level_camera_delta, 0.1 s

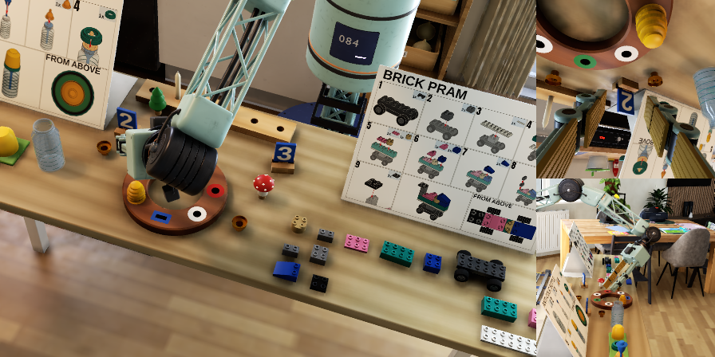R -153 1003 929, -29 65 70, -95 -12 -28, 56. Camera 1123, 8 76 65, 100 -10 0

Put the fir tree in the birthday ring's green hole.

R501499535481510495500
